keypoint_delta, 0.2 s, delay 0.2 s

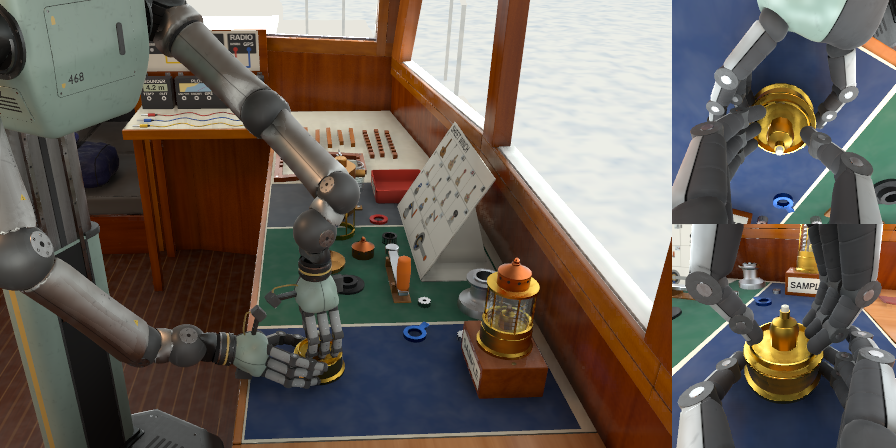R -49 777 985, 94 26 21, 24 -10 -97, 86, tips 0 -52 145, 23 74 147, 0 51 147, -23 48 148. L -36 745 992, -1 100 -1, -39 0 92, 45, tips 0 28 145, 23 -29 146, 0 -34 148, -23 -39 148. Base. Camera 810, 0 45 89, 100 0 0

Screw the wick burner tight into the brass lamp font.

R500501500503498485495502514t500518499i500499500m500486500r500485500 L498503506498500470503501535t500493498i500505500m500510498r500512497 B500500500
